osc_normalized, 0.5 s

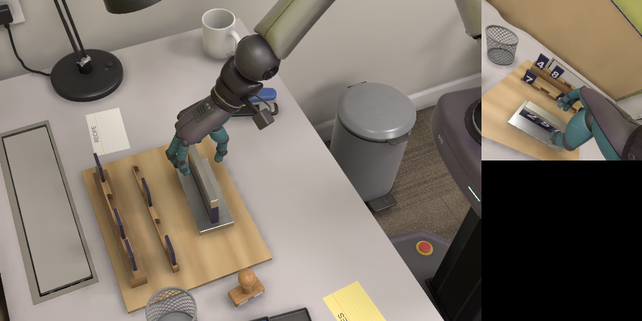R 549 -169 122, -1 1 -100, 100 8 -1, 50, tips 15 14 124, 23 79 126, 6 80 125, -10 41 65, -21 39 59. Base. Camera 674 536 1006, -17 -60 -78, -96 27 1

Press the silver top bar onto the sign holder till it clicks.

[-0.236, -0.018, 0.316, 0.000, 0.000, 0.000, -0.06, 0.000, 0.000, 0.000, 0.000, 0.000, 0.000, 0.000, 0.000, 0.000, 0.000, -0.007, 0.002, 0.000, 0.001, 0.008, 0.000, 0.000, 0.000]
